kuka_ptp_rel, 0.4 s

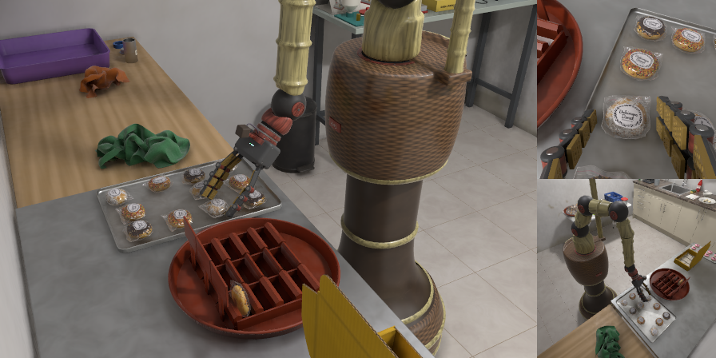R joints -21 31 45 98 15 -39 165, 624 185 35, 69 10 -72, 29 -95 15, 73. Torso joints 344. Base. Camera 980 1226 778, -36 -77 -53, -91 43 -1

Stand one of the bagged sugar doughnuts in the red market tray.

PTP_REL {A1 -0.02, A2 0.53, A3 -0.17, A4 -0.12, A5 -0.06, A6 -0.24, A7 0.10}
GRIP(69.0)
SET_torso({t1 -1.0})
